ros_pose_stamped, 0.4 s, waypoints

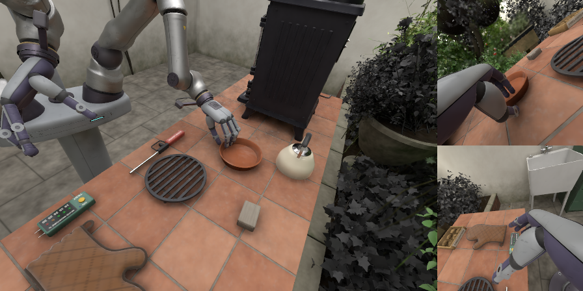R 508 -33 202, 66 27 -70, 15 -96 -22, 106, tips 16 -12 136, 28 115 137, 6 116 138, -18 116 134. L 586 377 26, 42 4 -91, -90 -9 -42, 30, tips 16 -28 137, 25 -74 138, 5 -74 138, -14 -75 134. Camera 950 -12 478, -53 53 -66, 64 76 10
right_pose: {position: {x: 0.5078, y: -0.0329, z: 0.2020}, orientation: {x: -0.922, y: -0.032, z: -0.362, w: 0.134}}
right_gripper: {position: 0.1056}
right_thumb: {thumb_x: 0.0164, thumb_y: -0.0121, thumb_z: 0.1357}
right_index: {index_x: 0.0284, index_y: 0.1147, index_z: 0.1373}
right_middle: {middle_x: 0.0055, middle_y: 0.1158, middle_z: 0.1379}
right_ring: {ring_x: -0.0176, ring_y: 0.1158, ring_z: 0.1339}
left_pose: {position: {x: 0.5859, y: 0.3773, z: 0.0263}, orientation: {x: -0.724, y: 0.655, z: -0.142, w: 0.160}}
left_gripper: {position: 0.0300}
left_thumb: {thumb_x: 0.0163, thumb_y: -0.0276, thumb_z: 0.1365}
left_index: {index_x: 0.0245, index_y: -0.0743, index_z: 0.1378}
left_middle: {middle_x: 0.0055, middle_y: -0.0739, middle_z: 0.1380}
left_ring: {ring_x: -0.0139, ring_y: -0.0749, ring_z: 0.1336}

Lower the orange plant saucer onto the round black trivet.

left_pose: {position: {x: 0.5872, y: 0.3777, z: 0.0231}, orientation: {x: -0.724, y: 0.655, z: -0.143, w: 0.160}}
left_gripper: {position: 0.0176}
left_thumb: {thumb_x: 0.0163, thumb_y: -0.0335, thumb_z: 0.1364}
left_index: {index_x: 0.0243, index_y: -0.0678, index_z: 0.1378}
left_middle: {middle_x: 0.0055, middle_y: -0.0658, middle_z: 0.1380}
left_ring: {ring_x: -0.0136, ring_y: -0.0668, ring_z: 0.1336}
